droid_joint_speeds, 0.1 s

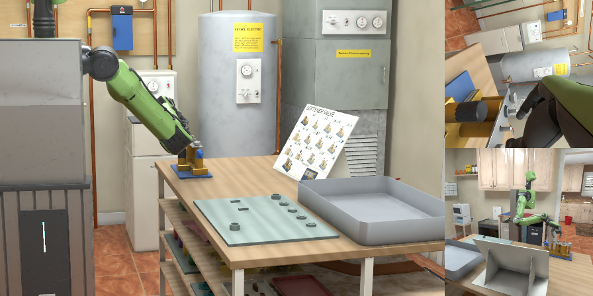R joints 7 41 106 -61 -5, 549 -471 979, 22 -69 -69, 98 14 17, 20, tips 15 22 124, 15 71 126, 6 43 74, -10 40 66. Torso joints 743. Base. Camera -2003 -252 1401, 97 -14 -18, -14 -99 0

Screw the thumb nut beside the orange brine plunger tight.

[-0.25, 0.17, 0.04, 0.38, -0.13, 0.79, 0.000, 0.000, 0.000, 0.000, 0.000, 0.000, 0.000, 0.000, 0.000, 0.000, 0.000, 0.000, 0.000, 0.000, 0.000, 0.00]
